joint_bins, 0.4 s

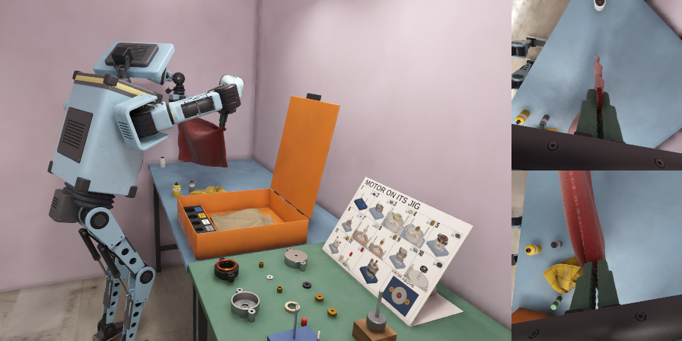R joints 129 31 -98 83 115 -83 141, 544 -126 345, 0 25 -97, 100 1 0, 5. L joints 151 32 -133 84 -54 78 125, 543 251 348, 1 1 -100, 100 0 1, 3. Torso joints 461. Base. Camera -682 -1512 642, 70 65 -28, 69 -72 5

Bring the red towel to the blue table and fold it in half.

126 137 124 155 121 138 142 0 119 148 148 155 105 131 150 0 128 128 128 128
